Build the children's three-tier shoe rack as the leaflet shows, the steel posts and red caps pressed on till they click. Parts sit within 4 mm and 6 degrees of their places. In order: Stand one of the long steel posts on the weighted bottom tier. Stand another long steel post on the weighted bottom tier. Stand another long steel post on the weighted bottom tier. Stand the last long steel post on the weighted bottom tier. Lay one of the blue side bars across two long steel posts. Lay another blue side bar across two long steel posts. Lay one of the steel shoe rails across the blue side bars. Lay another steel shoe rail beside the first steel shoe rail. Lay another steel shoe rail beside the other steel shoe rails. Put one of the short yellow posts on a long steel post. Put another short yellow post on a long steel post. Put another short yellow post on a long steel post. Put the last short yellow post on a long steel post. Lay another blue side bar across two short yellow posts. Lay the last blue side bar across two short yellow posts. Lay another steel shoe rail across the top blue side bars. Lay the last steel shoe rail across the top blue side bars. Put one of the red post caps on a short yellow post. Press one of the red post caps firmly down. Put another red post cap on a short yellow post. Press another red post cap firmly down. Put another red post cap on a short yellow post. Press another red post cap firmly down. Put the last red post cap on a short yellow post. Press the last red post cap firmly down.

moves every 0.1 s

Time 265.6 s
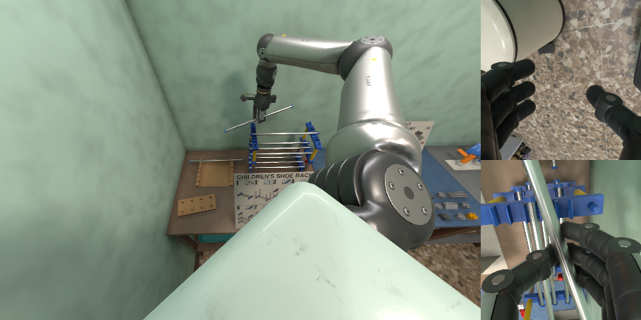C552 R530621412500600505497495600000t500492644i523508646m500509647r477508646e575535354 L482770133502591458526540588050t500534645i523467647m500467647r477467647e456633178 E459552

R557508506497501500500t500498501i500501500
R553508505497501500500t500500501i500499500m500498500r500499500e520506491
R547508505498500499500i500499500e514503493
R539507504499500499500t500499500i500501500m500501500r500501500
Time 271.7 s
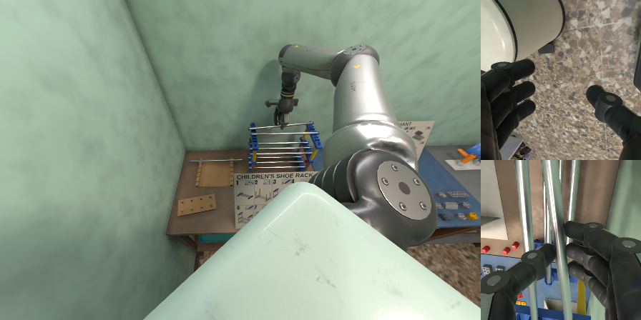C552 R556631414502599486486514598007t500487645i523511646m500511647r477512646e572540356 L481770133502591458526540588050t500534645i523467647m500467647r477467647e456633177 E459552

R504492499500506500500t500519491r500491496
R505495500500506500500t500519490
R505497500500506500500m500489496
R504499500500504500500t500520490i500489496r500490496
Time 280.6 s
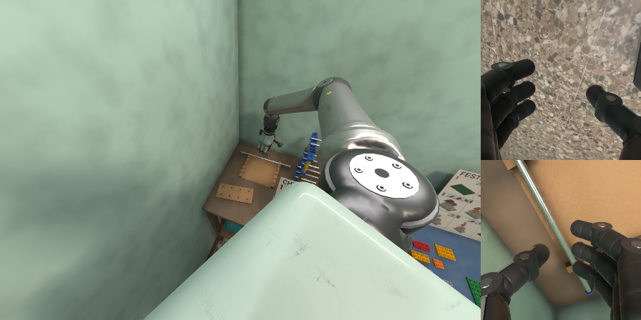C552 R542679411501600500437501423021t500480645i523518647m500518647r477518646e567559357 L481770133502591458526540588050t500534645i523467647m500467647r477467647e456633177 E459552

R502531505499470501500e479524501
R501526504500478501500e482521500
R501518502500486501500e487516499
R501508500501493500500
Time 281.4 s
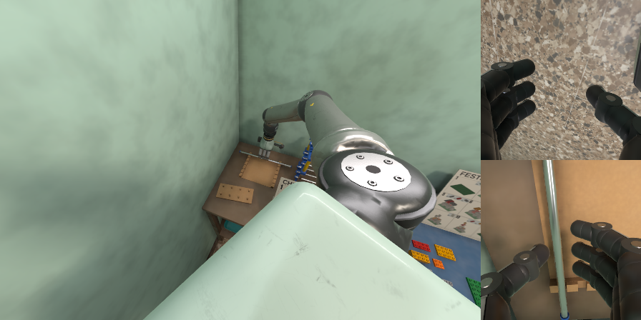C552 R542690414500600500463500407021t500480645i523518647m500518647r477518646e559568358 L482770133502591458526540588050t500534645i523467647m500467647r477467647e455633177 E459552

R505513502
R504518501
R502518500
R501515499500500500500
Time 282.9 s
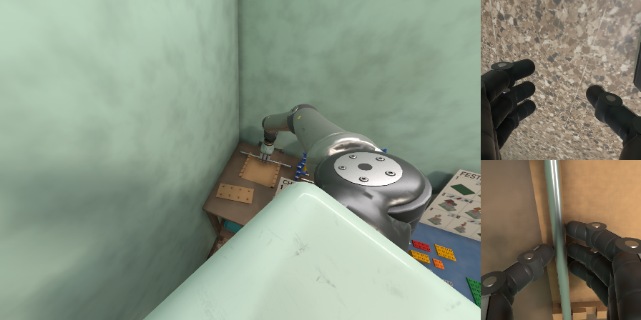C552 R544700414500600500463500407012t500484645i523513647m500513647r477514647e552578355 L482770133502591458526540588050t500534645i523467647m500467647r477467647e456633177 E459552

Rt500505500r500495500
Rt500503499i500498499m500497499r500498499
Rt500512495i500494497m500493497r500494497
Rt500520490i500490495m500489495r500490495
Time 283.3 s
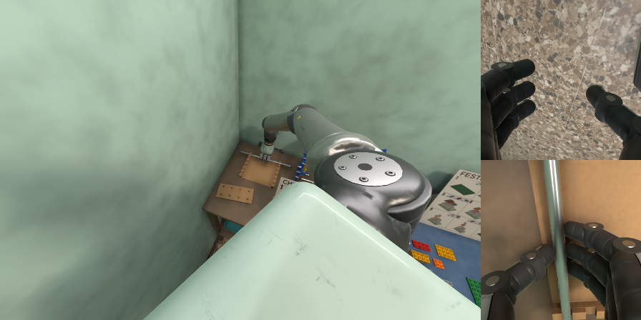C552 R544700414500600500463500407008t500486645i523511647m500511647r477512647e552578356 L482770133502591458526540588050t500534645i523467647m500467647r477467647e456633177 E459552

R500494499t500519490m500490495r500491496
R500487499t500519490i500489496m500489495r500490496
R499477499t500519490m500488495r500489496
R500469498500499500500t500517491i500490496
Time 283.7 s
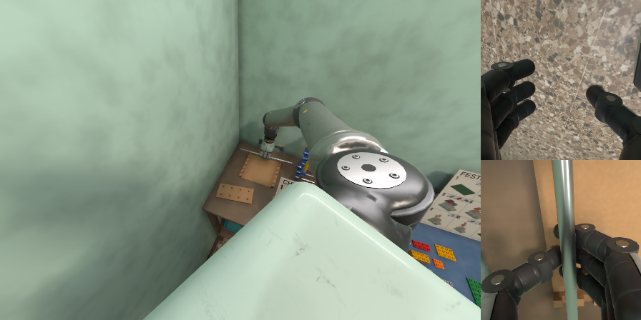C552 R544693414500600500463500407000t500496640i523502643m500508645r477503643e556573357 L482770133502591458526540588050t500534645i523467647m500467647r477467647e456633177 E459552

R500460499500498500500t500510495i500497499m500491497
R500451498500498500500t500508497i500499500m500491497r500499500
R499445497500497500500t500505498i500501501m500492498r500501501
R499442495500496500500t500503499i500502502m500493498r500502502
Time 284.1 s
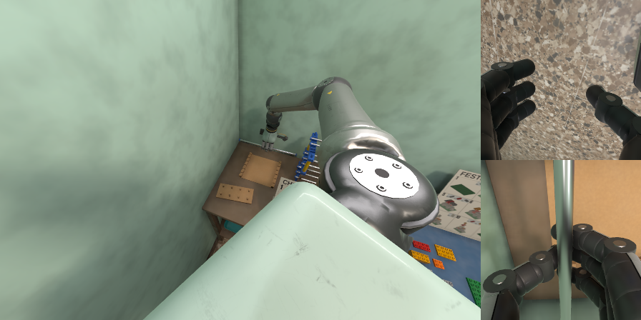C552 R544672414500600500467500406000t500496641i523501643m500509646r477502643e567558357 L482770133502591458526540588050t500534645i523467647m500467647r477467647e455633177 E459552

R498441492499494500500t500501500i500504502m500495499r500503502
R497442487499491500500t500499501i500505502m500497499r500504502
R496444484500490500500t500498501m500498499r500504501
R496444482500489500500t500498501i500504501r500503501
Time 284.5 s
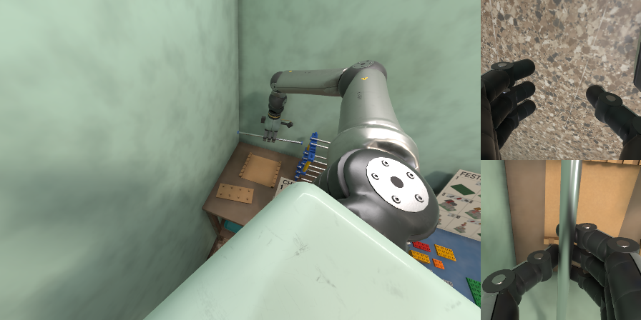C552 R542647408499600501479501402000t500494643i523505645m500509646r477506645e580547353 L482770133502591458526540588050t500534645i523467647m500467647r477467647e455633177 E459552

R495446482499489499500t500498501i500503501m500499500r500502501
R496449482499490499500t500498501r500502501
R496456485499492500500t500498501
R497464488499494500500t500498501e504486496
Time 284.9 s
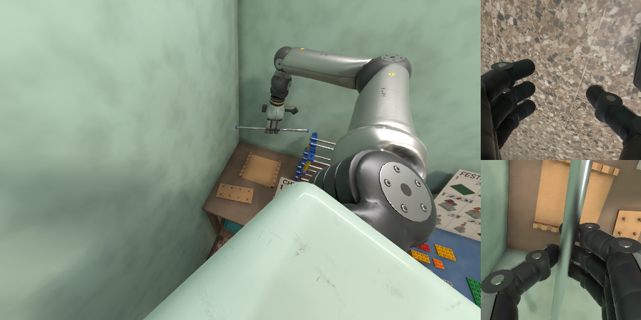C552 R541629403499600500492500400000t500492644i523508646m500509647r477508646e587542349 L481770133502591458526540588050t500534645i523467647m500467647r477467647e455633177 E459552

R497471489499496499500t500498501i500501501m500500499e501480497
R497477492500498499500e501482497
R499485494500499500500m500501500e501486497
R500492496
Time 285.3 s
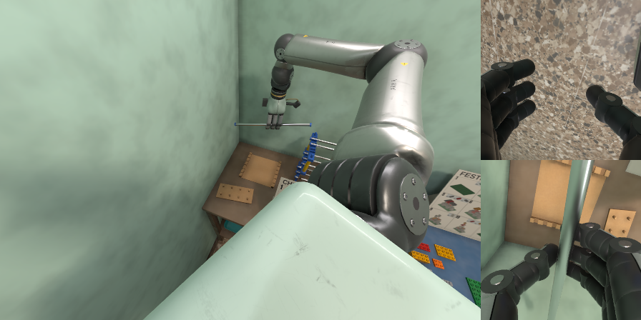C552 R540619399500600500497500400001t500490644i523509647m500509646r477508646e588535347 L482770133502591458526540588050t500534645i523467647m500467647r477467647e456633178 E459552

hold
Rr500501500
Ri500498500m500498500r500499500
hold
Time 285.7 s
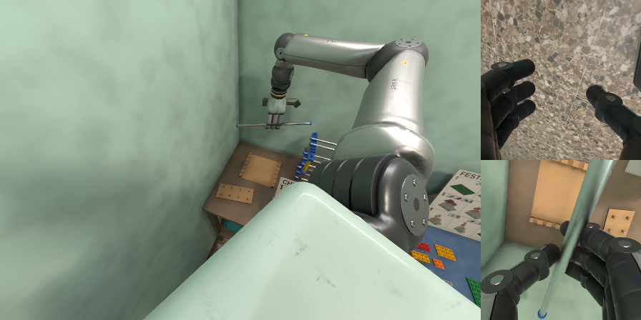C552 R540619399500600500497500400002t500490645i523508647m500509647r477509647e588535347 L481770133502591458526540588050t500534645i523467647m500467647r477467647e456633177 E459552

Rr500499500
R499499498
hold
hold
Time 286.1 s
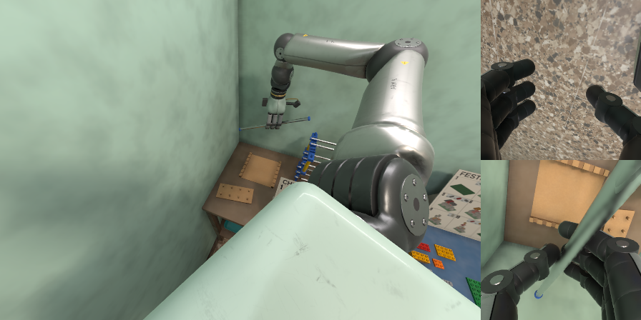C552 R540619399500600500497500400001t500490645i523507647m500508647r477508647e588534347 L481770133502591458526540588050t500534645i523467647m500467647r477467647e456633177 E459552

R499503499
R499509499m500499500
R499517499500499500500
R499524499
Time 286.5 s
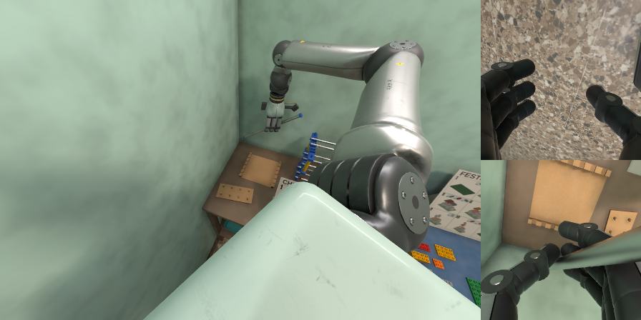C552 R539625399500600499497499400000t500490645i523507647m500508647r477508647e587535348 L481770133502591458526540588050t500534645i523467647m500467647r477467647e456633177 E459552

R498532499m500499500
R497538499e495515505
R497541499500499500500e494519506
R498542500e493519506
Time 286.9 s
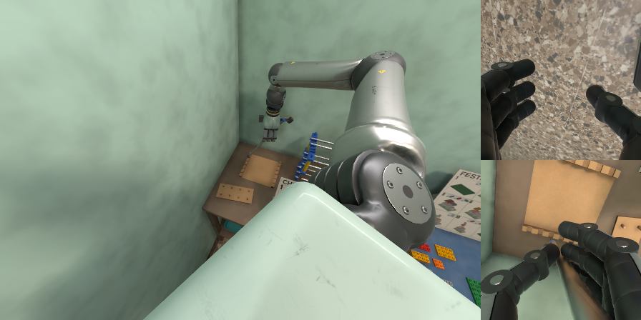C552 R539640400500600499498499400000t500490645i523507647m500508647r477508647e585541350 L481770133502591458526540588050t500534645i523467647m500467647r477467647e455633177 E459552

R498543500e492519506
R498542499501499501500e491519505 Le501500500
R498541499
R498539499
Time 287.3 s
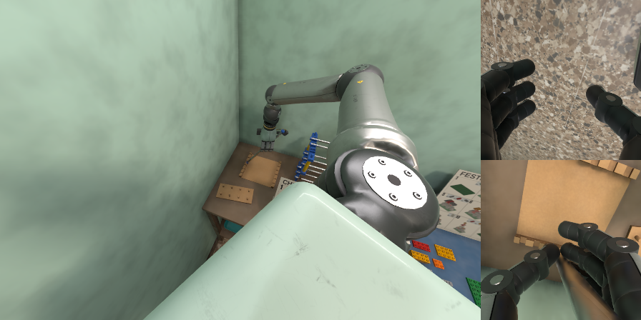C552 R538662400500600499499499400000t500490645i523507647m500507647r477508647e580549353 L481770133502591458526540588050t500534645i523467647m500467647r477467647e456633177 E459552

R498536499
R498531499
R499524499
R500520499
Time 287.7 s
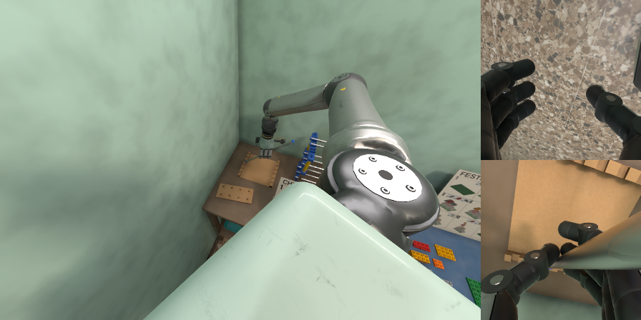C552 R537675400500600499499499400000t500490645i523507647m500507647r477508647e574555355 L482770133502591458526540588050t500534645i523467647m500467647r477467647e456633177 E459552

R499516499
R500513498500499500500
R500510498
R500509499
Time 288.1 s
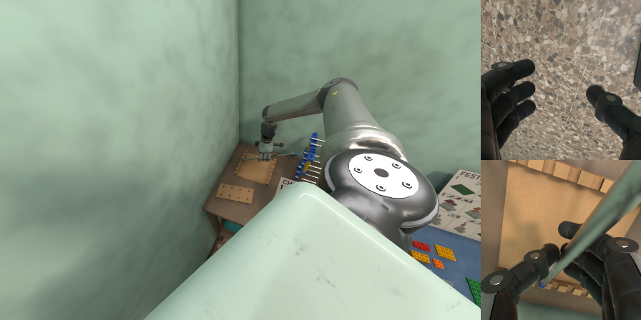C552 R537681400500600499500499400000t500490645i523507647m500507647r477508647e571558356 L482770133502591458526540588050t500534645i523467647m500467647r477467647e456633177 E459552

R500508499
R500508499501501500500
R501507498501502500500
R503506498500503500500
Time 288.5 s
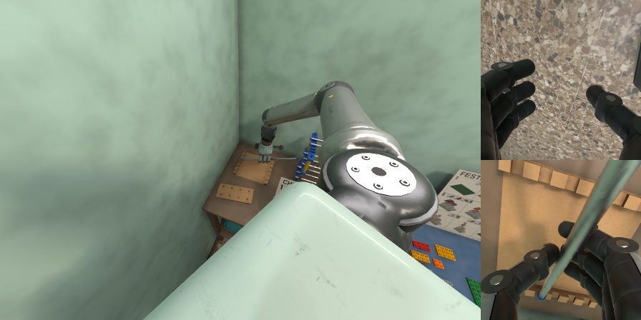C552 R538685400500600500498500400000t500490645i523507647m500507647r477508647e569561356 L482770133502591458526540588050t500534645i523467647m500467647r477467647e456633177 E459552

R503507497500503500500
R503507497500503500500
R503505498500503500500
R503503498500503500500
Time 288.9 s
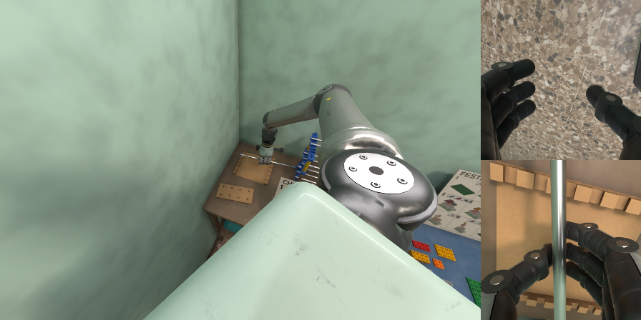C552 R539688400500600499494499400000t500490645i523507647m500507647r477508647e569563356 L482770133502591458526540588050t500534645i523467647m500467647r477467647e456633177 E459552

hold
Rt500499500i500502500m500502500r500501500
R500499499i500503500
hold
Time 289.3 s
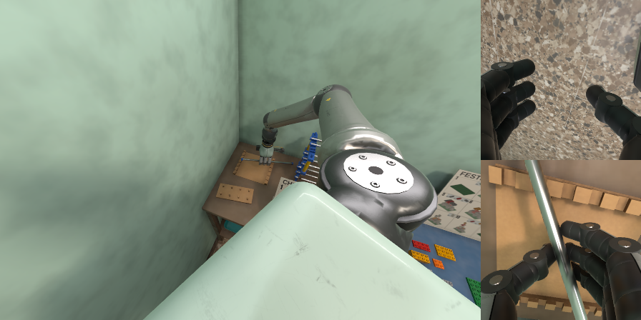C552 R539689400500600499493499400002t500489645i523509647m500509647r477509647e569563356 L482770133502591458526540588050t500534645i523467647m500467647r477467647e456633177 E459552

Rr500501500
hold
hold
Rm500500499
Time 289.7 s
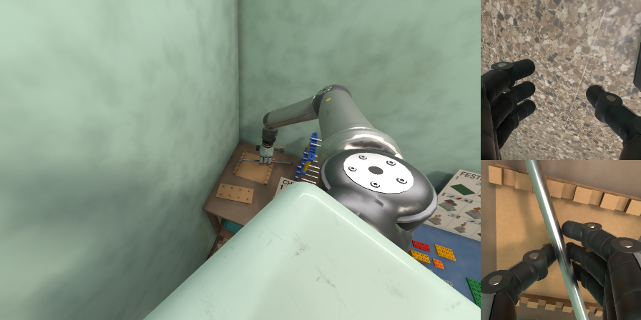C552 R539689400500600499493499400003t500489645i523510647m500509647r477509647e569563356 L482770133502591458526540588050t500534645i523467647m500467647r477467647e456633177 E459552

R500498499i500499500
hold
hold
R499500500
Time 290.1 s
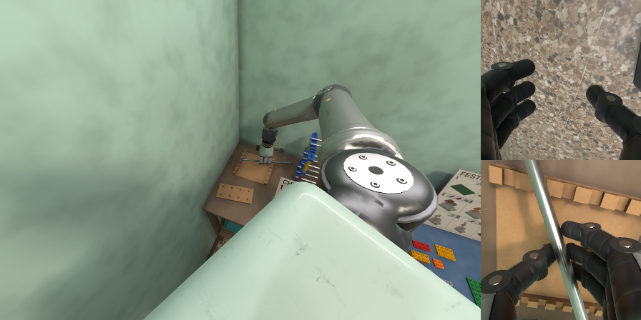C552 R539689400500600499493499400004t500488645i523509647m500510646r477510647e569563356 L482770133502591458526540588050t500534645i523467647m500467647r477467647e456633177 E459552

R499501501
R497503503
R496505504
R496505506500501500500
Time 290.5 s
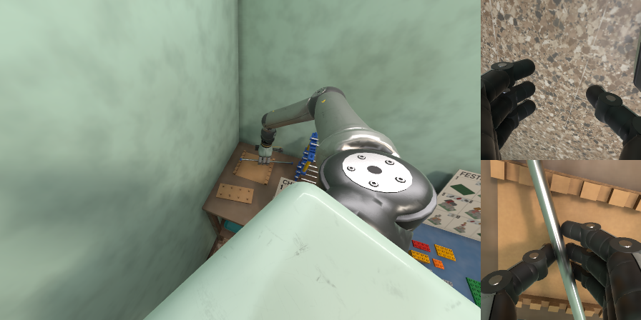C552 R538691402500600499493499400004t500488645i523509647m500510646r477510647e566565357 L482770133502591458526540588050t500534645i523467647m500467647r477467647e456633177 E459552

R496504507500502500500
R496504508501503500500
R498504508501503500500
R498504508500502500500
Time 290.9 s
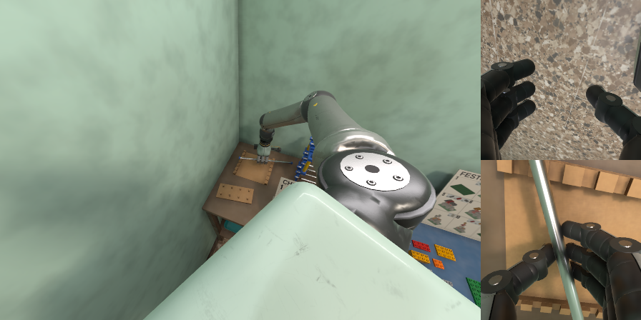C552 R537693406500600500488500401004t500488645i523509647m500510646r477510647e561568357 L482770133502591458526540588050t500534645i523467647m500467647r477467647e456633177 E459552

R498504508500502500500
R497505508500502500500
R498505508500502500500
R498505508m500500501
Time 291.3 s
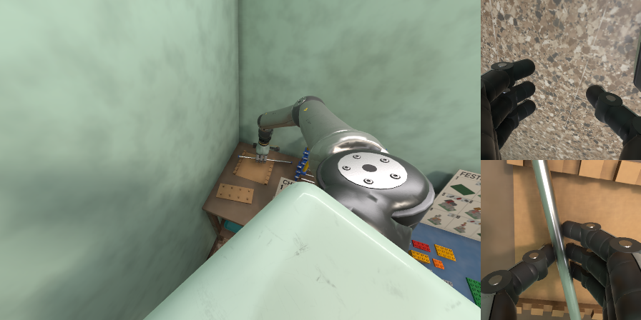C552 R536696410500600499486499401004t500488645i523509647m500510646r477510647e555572357 L482770133502591458526540588050t500534645i523467647m500467647r477467647e456633177 E459552

R498506506
R497507503501498500500t500501500
R498508500501496500500
R498506499500496500500m500500499
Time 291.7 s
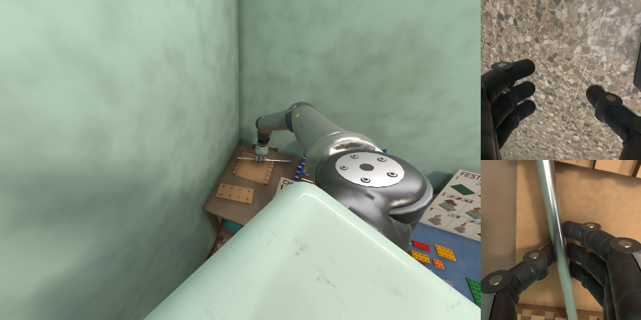C552 R535699412500600500489499401004t500489645i523509647m500510647r477510647e550577356 L482770133502591458526540588050t500534645i523467647m500467647r477467647e456633177 E459552

R499503499500497500500
hold
hold
hold
Rt500498500i500502500m500501501r500501500
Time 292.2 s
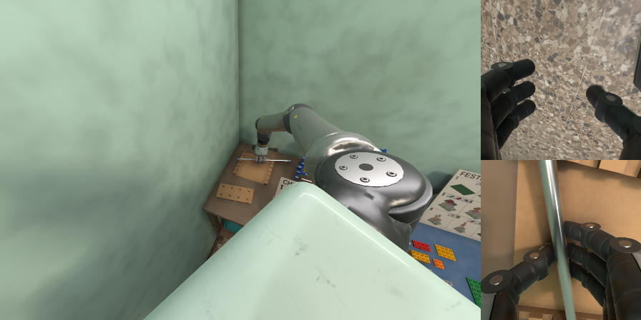C552 R534700412500600499491499400003t500489645i523509647m500510646r477510647e549578356 L482770133502591458526540588050t500534645i523467647m500467647r477467647e456633177 E459552

Rt500494500i500506499m500505500r500505500
Rt500489500i500511499m500508500r500508500
Ri500508500
R500498499t500494500m500505500r500505500
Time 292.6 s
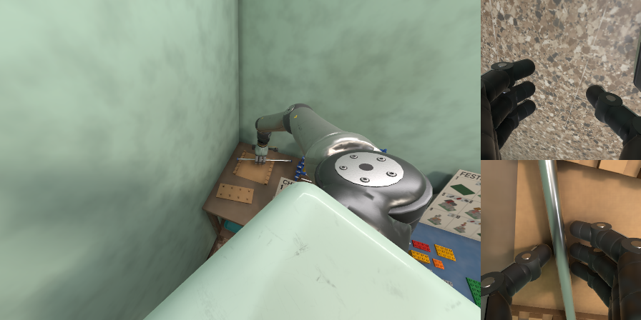C552 R535700412500600499491499400019t500480645i523518646m500517646r477517647e549578356 L482770133502591458526540588050t500534645i523467647m500467647r477467647e456633177 E459552

hold
Rt500500499
R501498499t500501500
R501496499
R504495498500499500500
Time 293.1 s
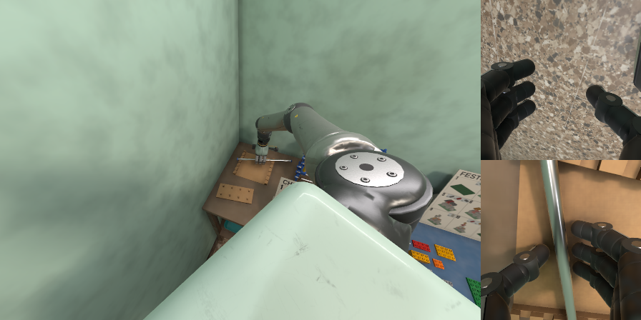C552 R535700412500600499491499400021t500480645i523518647m500518646r477518647e549577356 L482770133502591458526540588050t500534645i523467647m500467647r477467647e456633177 E459552

R507495498500497500500
R510496499501497500500
R511497499501497500500
R511497499
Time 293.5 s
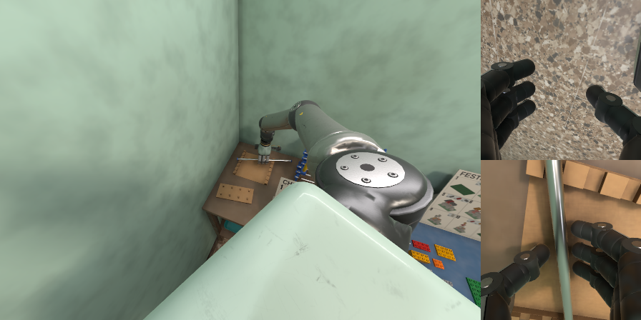C552 R539699412500600500496500400021t500480645i523518647m500518646r477518647e553575356 L482770133502591458526540588050t500534645i523467647m500467647r477467647e456633177 E459552

R509498499500499500500
R504499499
hold
hold
hold
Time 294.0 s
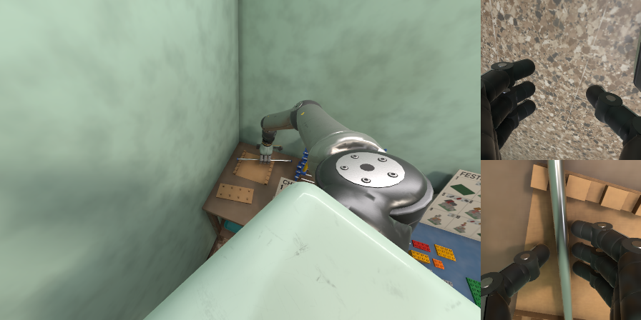C552 R541699412500600500496500400021t500480645i523518647m500518646r477518647e554575356 L482770133502591458526540588050t500534645i523467647m500467647r477467647e456633177 E459552

Rt500502500i500498500m500499500r500498500
Rt500505500i500495500m500495500r500495500
Rr500495500
Rt500505500i500495500m500495500r500495500
Rt500505500i500495500m500495500r500495500
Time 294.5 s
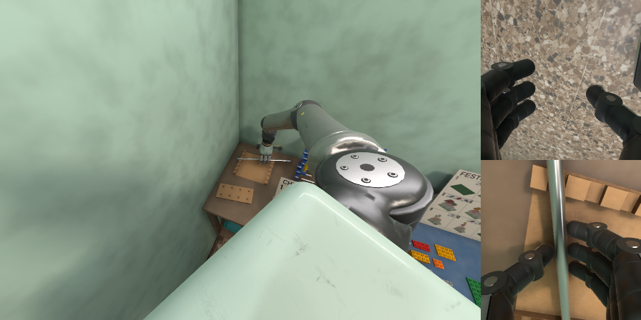C552 R541699412500600500496500400011t500485645i523514647m500513647r477513647e554575356 L482770133502591458526540588050t500534645i523467647m500467647r477467647e456633177 E459552

Rt500501500i500499500m500499500r500499500
Rt500503498i500499499m500499499r500499499
Rt500507496i500497498m500497498r500497498
R500498499t500510496i500495498m500496498r500495498
R500496498t500508496
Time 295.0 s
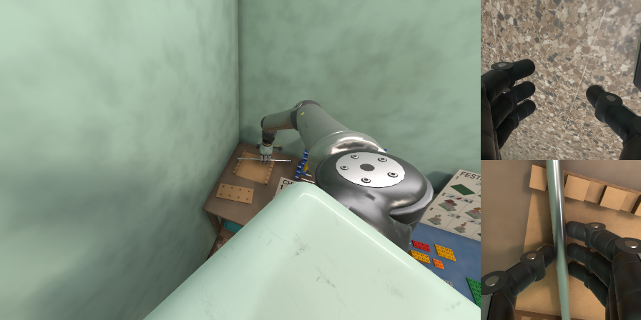C552 R541699412500600500496500400008t500487644i523513646m500512646r477512646e554575356 L482770133502591458526540588050t500534645i523467647m500467647r477467647e456633177 E459552

R500492498t500508497m500495499
R500488499i500495498
R501485499r500495498
R500482499
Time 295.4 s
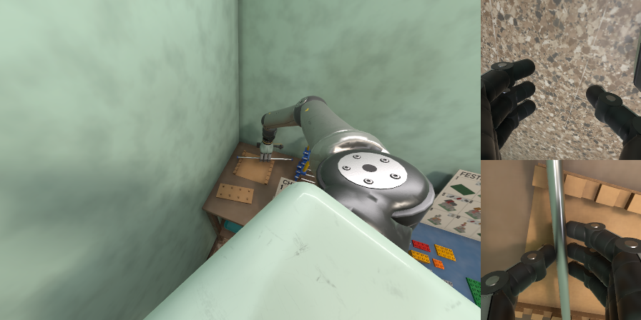C552 R541695412500600500496500400007t500487644i523512646m500512646r477512646e557571357 L482770133502591458526540588050t500534645i523467647m500467647r477467647e456633177 E459552

R500482499
R500486499
R500490499
hold
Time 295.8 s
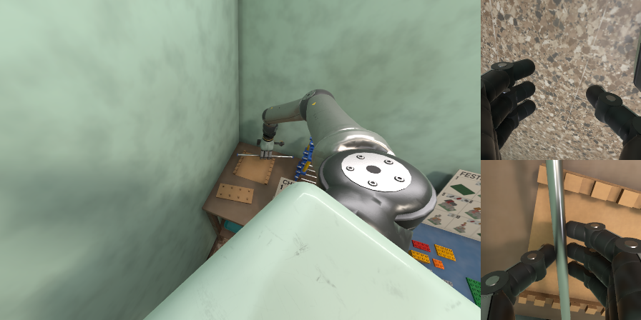C552 R541689412500600500496500400007t500487644i523512646m500512646r477512646e560567357 L482770133502591458526540588050t500534645i523467647m500467647r477467647e456633177 E459552

hold
hold
R499490497
R499480495
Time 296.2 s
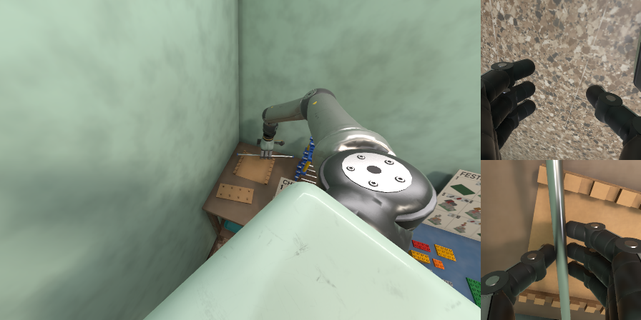C552 R541687411500600500496500400007t500487644i523512646m500512646r477512646e561566357 L482770133502591458526540588050t500534645i523467647m500467647r477467647e456633177 E459552

R500467493
R500456491
R499450491
R499447490
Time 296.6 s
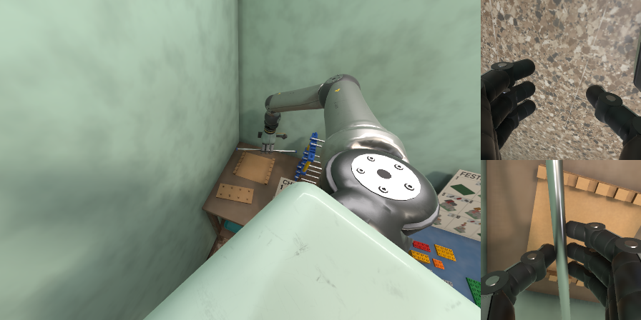C552 R541670409500600500496500400007t500487644i523512646m500512646r477512646e572555356 L482770133502591458526540588050t500534645i523467647m500467647r477467647e456633177 E459552

R499447489
R499446490
R500447490t500503499i500497499m500498499r500497499
R499448489t500504499i500497500r500498500
